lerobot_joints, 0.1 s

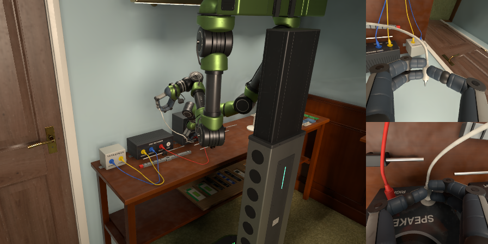R joints -26 16 64 -33 -87 -63, 537 -58 39, 12 13 -98, -10 99 12, 2, tips 0 -8 126, 12 10 130, -12 11 131. L joints -27 -11 135 -88 -111 -100, 382 284 362, 33 56 -76, -13 82 55, 1, tips 0 8 126, 12 -9 130, -12 -12 131. Torso joints 789. Base. Camera -737 1010 820, 73 -58 -37, -61 -79 2
{"right_j1.pos": -25.5, "right_j2.pos": 16.0, "right_j3.pos": 64.3, "right_j4.pos": -33.5, "right_j5.pos": -86.9, "right_j6.pos": -63.3, "right_grip.pos": 1, "right_thumb_x.pos": 0.0, "right_thumb_y.pos": -8.2, "right_thumb_z.pos": 126.0, "right_index_x.pos": 11.5, "right_index_y.pos": 9.8, "right_index_z.pos": 129.5, "right_middle_x.pos": -11.5, "right_middle_y.pos": 11.2, "right_middle_z.pos": 131.1, "left_j1.pos": -26.7, "left_j2.pos": -11.4, "left_j3.pos": 134.7, "left_j4.pos": -87.9, "left_j5.pos": -111.3, "left_j6.pos": -100.3, "left_grip.pos": 1, "left_thumb_x.pos": 0.0, "left_thumb_y.pos": 7.8, "left_thumb_z.pos": 125.6, "left_index_x.pos": 11.5, "left_index_y.pos": -9.1, "left_index_z.pos": 130.2, "left_middle_x.pos": -11.5, "left_middle_y.pos": -11.6, "left_middle_z.pos": 130.9, "t1.pos": 789.1, "forward.pos": 0.0, "left.pos": 0.0, "turn_left.pos": 0.0}

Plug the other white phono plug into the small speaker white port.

{"right_j1.pos": -24.9, "right_j2.pos": 17.3, "right_j3.pos": 63.2, "right_j4.pos": -33.8, "right_j5.pos": -85.3, "right_j6.pos": -63.1, "right_grip.pos": 0, "right_thumb_x.pos": 0.0, "right_thumb_y.pos": 12.0, "right_thumb_z.pos": 109.5, "right_index_x.pos": 11.5, "right_index_y.pos": -9.2, "right_index_z.pos": 116.7, "right_middle_x.pos": -11.5, "right_middle_y.pos": -9.7, "right_middle_z.pos": 116.0, "left_j1.pos": -26.5, "left_j2.pos": -11.1, "left_j3.pos": 134.3, "left_j4.pos": -87.8, "left_j5.pos": -111.2, "left_j6.pos": -100.3, "left_grip.pos": 0, "left_thumb_x.pos": 0.0, "left_thumb_y.pos": -12.6, "left_thumb_z.pos": 108.3, "left_index_x.pos": 11.5, "left_index_y.pos": 11.2, "left_index_z.pos": 116.1, "left_middle_x.pos": -11.5, "left_middle_y.pos": 10.3, "left_middle_z.pos": 115.8, "t1.pos": 789.2, "forward.pos": 0.1, "left.pos": 0.0, "turn_left.pos": 0.0}
